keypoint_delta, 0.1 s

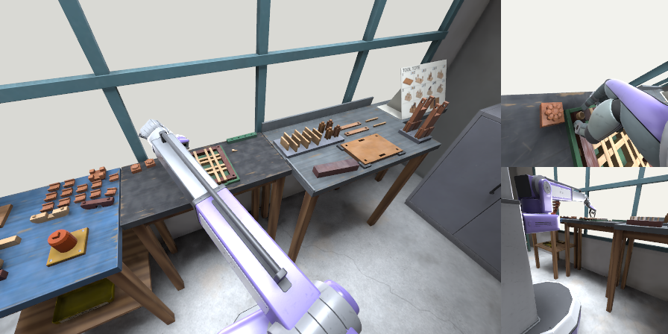R -333 625 758, 0 100 0, 36 0 93, 6, tips 15 30 122, 16 70 123, 7 32 73, -8 29 68, -17 31 60. Base. Camera 1487, 0 68 73, 100 0 0

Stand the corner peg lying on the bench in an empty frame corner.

R500496501497501493502501505t500495501i499502500m500503510r499501502l500500505
